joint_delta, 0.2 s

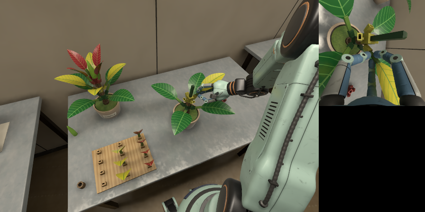R joints 44 30 117 78 56 -94, 446 -187 249, 60 47 -64, 80 -37 48, 10, tips 0 -11 145, 11 7 146, -13 8 146. Torso joints 288. Base. Head -20 53. Camera 41 184 811, 57 -21 -80, -34 -94 0

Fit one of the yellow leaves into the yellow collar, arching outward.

R500500500500500500511t500494501i504503500m496503500 B500500500
